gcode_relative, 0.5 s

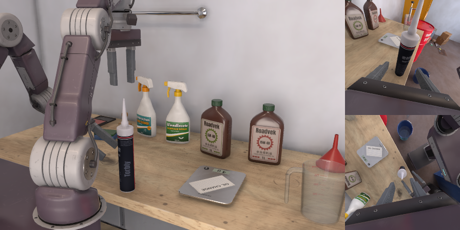R 411 -63 357, -1 0 -100, -96 28 0, 50. L 397 -5 130, 20 -79 -58, -97 -25 0, 88. Camera -381 -681 546, 83 47 -29, 49 -87 0

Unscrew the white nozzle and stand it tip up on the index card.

T1 G91 G1 X0.3 Y-0.5 Z-0.2
T2 G91 G1 X17.1 Y-61.4 Z-0.1 A-0.1 B-0.3 C-0.1 S75.8
